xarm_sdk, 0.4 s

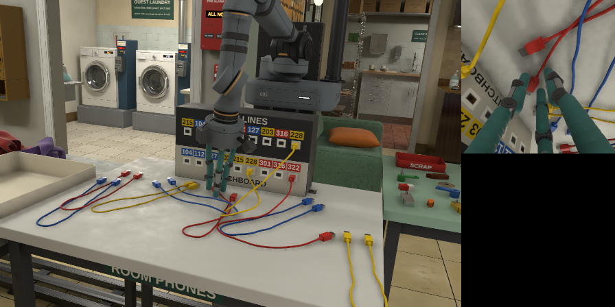R 464 -63 19, -13 -13 -98, 92 34 -17, 30. Base. Camera 1434 292 396, -92 -30 -26, -32 94 5
arm.set_servo_cartesian([464.0, -63.0, 18.8, -170.2, 4.3, 110.9])
arm.set_gripper_position(200)
base.move(0.0, 0.0, 0.0)

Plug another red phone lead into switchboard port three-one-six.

arm.set_servo_cartesian([463.5, -62.2, 18.9, -170.2, 4.3, 112.6])
arm.set_gripper_position(67)
base.move(0.0, 0.1, 0.0)
